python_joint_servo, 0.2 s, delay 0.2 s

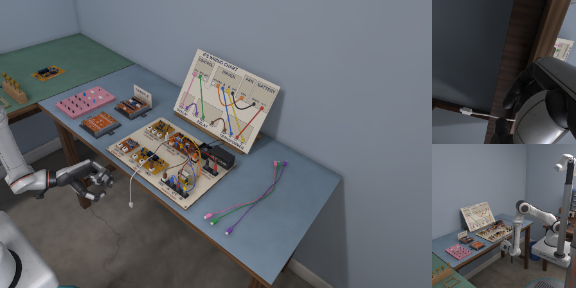R joints -52 52 124 -125 88 81, 503 135 753, 37 -83 -42, 93 36 11, 8, tips 24 45 155, 25 88 157, 9 61 105, -14 57 94, -30 56 84. Torso joints 502. Base. Camera 114 -591 1719, 62 42 -66, 63 -77 11
arm.servo_j([-0.910, 0.916, 2.167, -2.180, 1.536, 1.418])
arm.gripper.move(0.008)
arm.move_thumb(0.024, 0.045, 0.155)
arm.move_index(0.025, 0.088, 0.157)
arm.move_middle(0.009, 0.061, 0.105)
arm.move_ring(-0.014, 0.057, 0.094)
arm.move_little(-0.030, 0.056, 0.084)
torso.move(0.502)
base.move(0.000, 0.000, 0.000)

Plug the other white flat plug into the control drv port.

arm.servo_j([-0.880, 0.854, 2.197, -2.131, 1.381, 1.311])
arm.move_index(0.025, 0.087, 0.157)
arm.move_middle(0.009, 0.062, 0.105)
